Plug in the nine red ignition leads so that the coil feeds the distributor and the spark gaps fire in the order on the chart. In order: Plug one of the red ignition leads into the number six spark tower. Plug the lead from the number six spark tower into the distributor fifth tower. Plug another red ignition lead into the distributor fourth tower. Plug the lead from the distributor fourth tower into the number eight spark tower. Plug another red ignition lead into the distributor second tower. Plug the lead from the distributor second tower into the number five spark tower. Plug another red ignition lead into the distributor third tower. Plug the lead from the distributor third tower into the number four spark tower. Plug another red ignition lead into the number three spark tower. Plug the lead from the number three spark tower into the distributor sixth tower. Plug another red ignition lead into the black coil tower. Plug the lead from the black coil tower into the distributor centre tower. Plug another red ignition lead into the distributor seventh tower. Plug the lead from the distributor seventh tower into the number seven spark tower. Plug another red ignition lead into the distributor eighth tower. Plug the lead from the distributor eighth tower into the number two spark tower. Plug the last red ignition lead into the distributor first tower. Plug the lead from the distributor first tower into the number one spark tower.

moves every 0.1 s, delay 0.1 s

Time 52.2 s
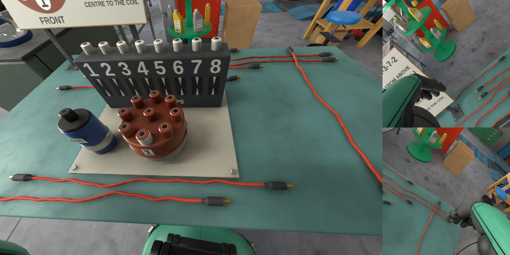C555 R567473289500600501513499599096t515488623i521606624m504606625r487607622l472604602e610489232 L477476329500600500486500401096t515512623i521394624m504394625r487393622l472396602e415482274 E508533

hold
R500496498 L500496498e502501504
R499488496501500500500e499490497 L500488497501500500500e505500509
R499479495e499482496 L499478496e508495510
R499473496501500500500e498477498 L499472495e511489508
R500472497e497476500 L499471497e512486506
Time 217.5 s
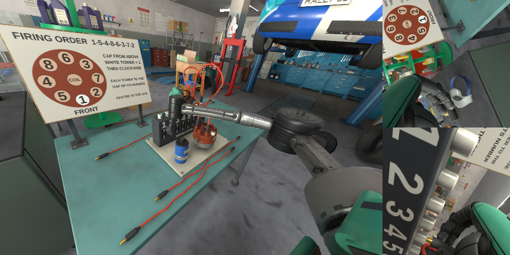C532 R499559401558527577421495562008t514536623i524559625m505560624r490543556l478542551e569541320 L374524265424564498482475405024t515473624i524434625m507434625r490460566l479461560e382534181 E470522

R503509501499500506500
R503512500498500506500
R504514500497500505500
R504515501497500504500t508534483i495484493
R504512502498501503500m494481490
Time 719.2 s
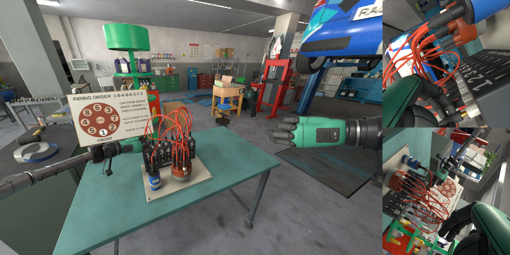C526 R568548340485532594402505483024t515527624i523566626m506567625r490540566l479539560e625525222 L439596398518523596402505518009t513466624i523443625m505442625r490458556l478458551e395557279 E500522

L499506501497500499500t506468485i497516493m500515493
L499508501496500498500t506467485i498517493m500516493
L499508501496500497500i498517493
L499507501
L498508501
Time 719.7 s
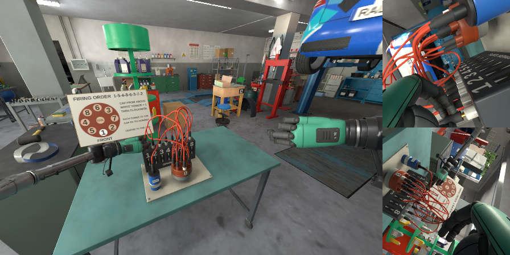C526 R568548340485532594402505483024t515527624i523566626m506567625r490540566l479539560e625525222 L439597399520526595402509518008t513466624i525444625m507441625r490457556l478458551e396557281 E500522

hold
Lt508467484i497515493m497517491
hold
L498507501498499500500
L499508501497500499500
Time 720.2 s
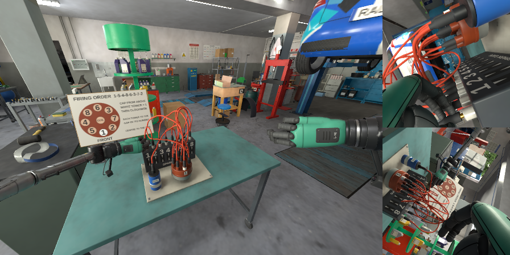C526 R568548340485532594402505483024t515527624i523566626m506567625r490540566l479539560e625525222 L438598399520527594402510518008t511466624i522444625m501442625r490457556l478458551e396558281 E500522

L499509502496500498500
L499511502495500498500
L499512502495500499500
L499512502t512467485m504518491
L499512502
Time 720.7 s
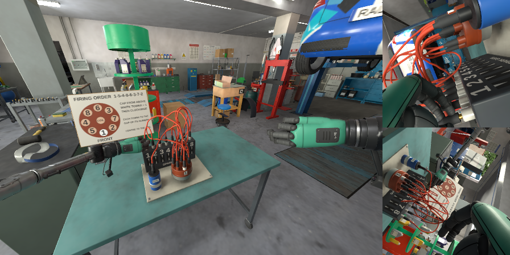C526 R568548340485531594402505483024t515527624i523566626m506567625r490540566l479539560e625525222 L438599399521531593402514517008t509465623i522444625m501442625r490457556l478458551e397558282 E500522

L499512502498500500500t509468485m504516492
hold
hold
hold
L498513503498499500500
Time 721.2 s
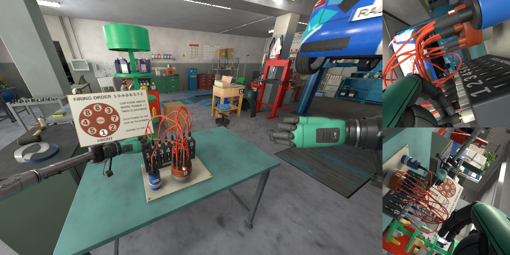C526 R568548340485532594402505483024t515527624i523566626m506567625r490540566l479539560e625525222 L438599399521531593403515517008t508465623i522444625m507440625r490457556l478458551e397558282 E500522

L498514503497499500500
hold
L498514503
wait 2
L497514502
L497514501
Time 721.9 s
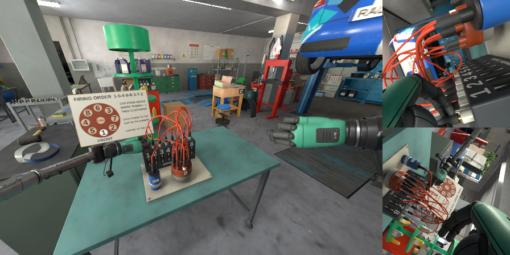C526 R568548340485531594402505483024t515527624i523566626m506567625r490540566l479539560e625525223 L438599399521532593403516517007t507465623i522444624m507440626r490457556l478458551e398558283 E500522

hold
L497514501
hold
hold
hold
